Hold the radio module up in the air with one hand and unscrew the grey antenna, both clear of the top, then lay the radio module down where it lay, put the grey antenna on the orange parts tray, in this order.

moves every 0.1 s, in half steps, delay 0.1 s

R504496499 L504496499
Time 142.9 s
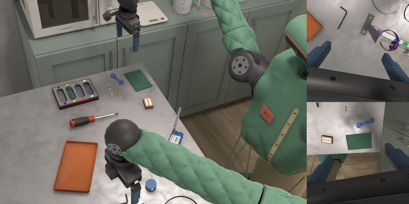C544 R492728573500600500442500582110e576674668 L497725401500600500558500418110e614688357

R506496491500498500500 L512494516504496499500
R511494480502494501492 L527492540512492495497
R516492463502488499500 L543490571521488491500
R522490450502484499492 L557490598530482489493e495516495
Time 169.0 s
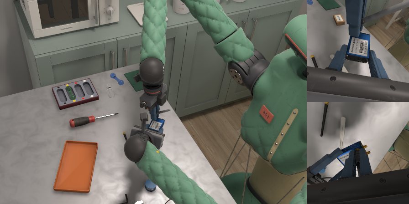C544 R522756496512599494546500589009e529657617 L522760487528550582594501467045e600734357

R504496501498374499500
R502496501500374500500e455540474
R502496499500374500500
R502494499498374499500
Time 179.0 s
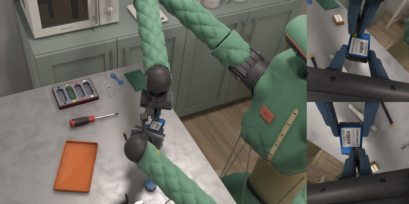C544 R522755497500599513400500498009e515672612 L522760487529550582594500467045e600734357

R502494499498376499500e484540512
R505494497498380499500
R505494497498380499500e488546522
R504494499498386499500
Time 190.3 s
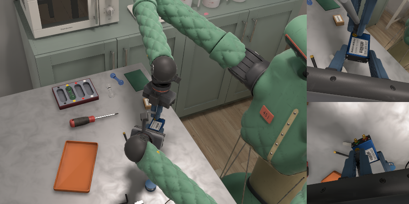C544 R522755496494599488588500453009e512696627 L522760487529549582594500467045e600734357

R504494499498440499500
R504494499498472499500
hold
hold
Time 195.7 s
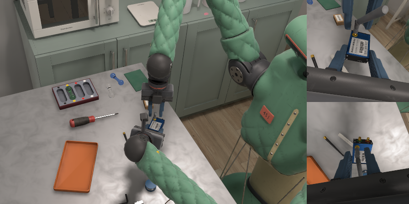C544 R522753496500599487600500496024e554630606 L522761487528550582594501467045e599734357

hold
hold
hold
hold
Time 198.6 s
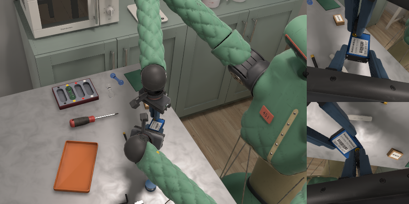C544 R522754496507599511417500556009e518667613 L522760487529549582594500467045e600734357

R504494499498440499500e484518492
R504494499498472499500
hold
hold
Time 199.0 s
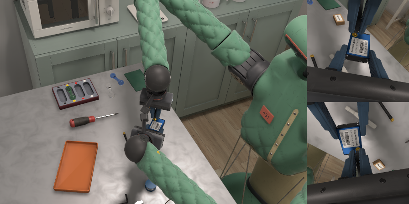C544 R522754496503599512403500524009e516670612 L522760487528550582594501467045e600734357

hold
R502478499
R499458496499500502500 L506498500
R475446479493498504500 L524506502
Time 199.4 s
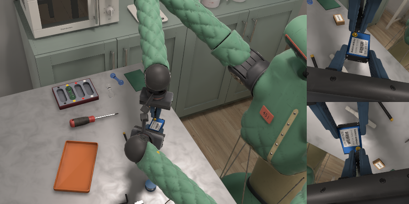C544 R522752496503599512403500524009e516670612 L522760487528550582594501467045e600734357

R445450456484496504500e490506489 L545518504
R418460437473496507500e480522489 L563536504
R404472427466496512500e475530491 L571548506
R396484425463494515500e474532489 L569558506
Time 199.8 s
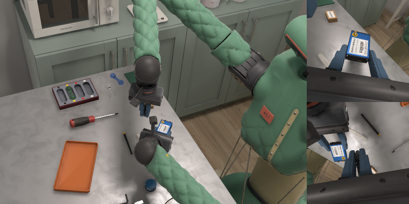C544 R509743486499600499402499522009e516670612 L531766488528550582594501467045e603736353

R394494422463494515500e472532482 L562564506501498498500
R394504422463494515500e467536477 L545558504
R396512423465496515500e466536472 L524542502500500500500
R396522425465496515500e463542469 L510526501
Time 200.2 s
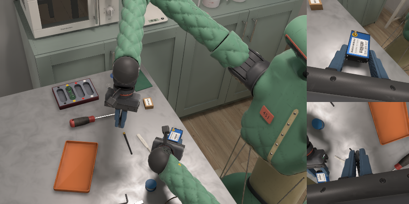C544 R487742471491596475402495518009e512675610 L542778489528549583595500468045e609742349

R398532425465496515500e461546467 L504516499
R403542429465494515500e461552469 L502504499
R408552432463494515500e461558469 L504500499500500500525
R419566439462496517500e469542467
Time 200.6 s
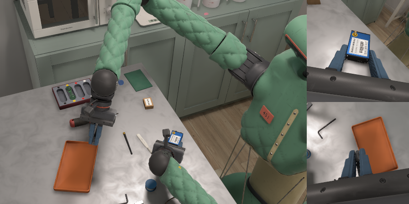C544 R466750456483586453402490516009e505683605 L542782489528549582595500468045e609744349

R433576449462496517500e474532466 L502494499500500500535
R454576463467496516500e481514464 L502478492
R473570476476498512500e483512469 L500458484
R492550490488500507500e486512474 L499436471
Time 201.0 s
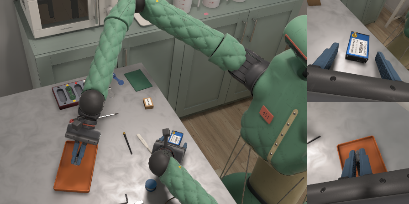C544 R453766446477571433403484516009e501689600 L542779488528549582595500468080e610744348

R501536496495500503500e486516476 L502422463
R502516499 L505416458
L506418454
L509432459e522474487
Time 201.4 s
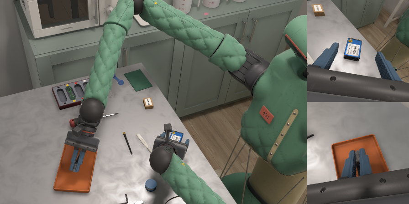C544 R452772446475568431403482517009e500690598 L542764480528550582595500468080e614737345

L508452471
L506472485
hold
R504498501 L504498499
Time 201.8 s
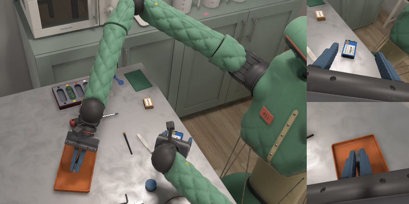C544 R452772446476568431403482517009e500690598 L543756475528550582595500468080e619732343

hold
R504500501
R498518501
R493536504
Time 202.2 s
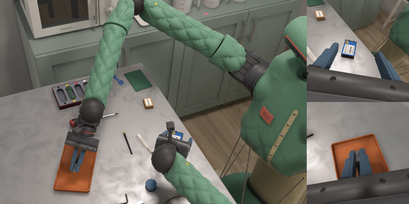C544 R452773446476568431403482517009e500690598 L543756475528549582595500468080e619732343

R493538502
R498528501
R504514501
R504504501500500500500
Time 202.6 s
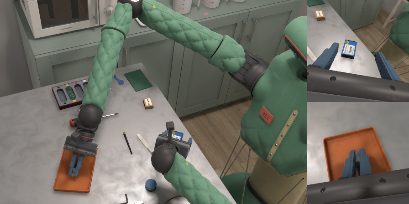C544 R450780446476568431403482517009e498693596 L543756475528549582595500468080e619732343

R504500499
hold
R504498499
hold
R504496501500500500510
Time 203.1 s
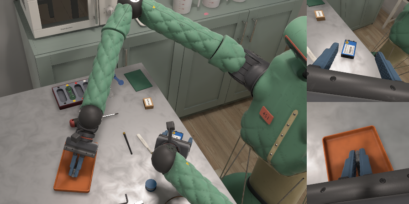C544 R450781446476568431403483517009e498693596 L543756475528549582595500468080e619732343

R504496501500500500504
hold
hold
hold
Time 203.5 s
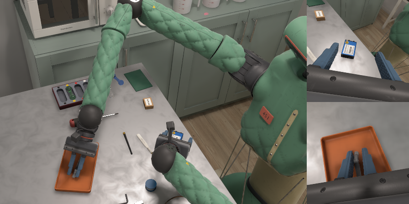C544 R450781447476568431403483517013e498693596 L543756475528549582595500468080e619732343

hold
R504496499500500500506
hold
hold
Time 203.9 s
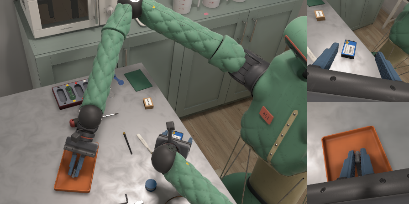C544 R450781447476568431403483517013e498693596 L543756475528549582595500468080e619732343

R504496499
R504496499500500500505
hold
R504496499499500502504
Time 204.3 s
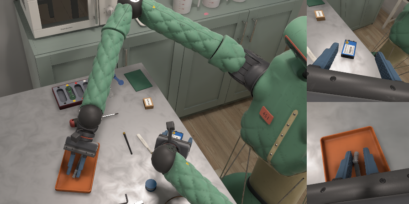C544 R450781446476568431403483517024e498693596 L543756475528549582595500468080e619732343

hold
R504496499500500500510
R502494501
R502492501500500500507
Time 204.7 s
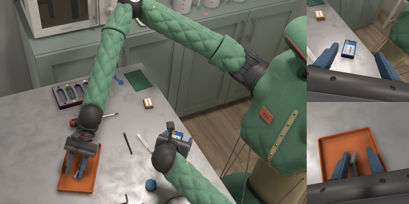C544 R450781446476568430403483517038e498693596 L543756475528549582595500468080e619732343

R506480508
R510462515
R513434528
R517416536
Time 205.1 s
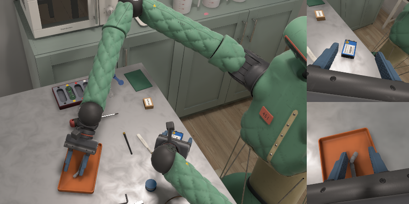C544 R450777448476568430403483517045e499693599 L543756475528549582595500468080e619732343

R518420534
R512440524
R507468512 L501498498
hold
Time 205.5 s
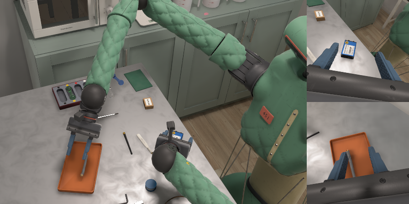C544 R453763454476567430403483517045e504691609 L543756475528549582595500468080e619732343

hold
hold
hold
hold
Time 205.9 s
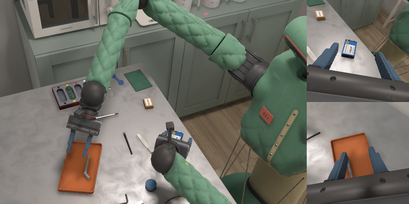C544 R453762455476568430403483517045e504691610 L543756475528549582595500468080e619732343

hold
hold
hold
hold
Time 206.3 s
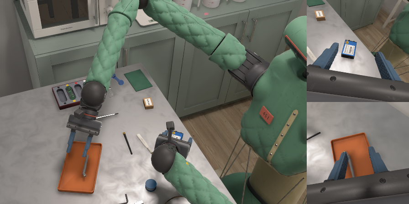C544 R453762455476568430403483517045e504690610 L543756475528549582595500468080e619732343

hold
hold
hold
hold
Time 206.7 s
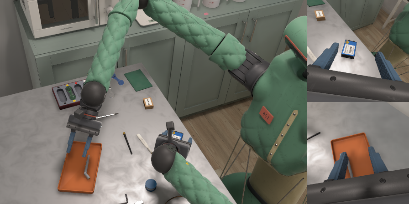C544 R453762455476568430403483517045e504690610 L543756475528549582595500468080e619732343

hold
hold
hold
hold
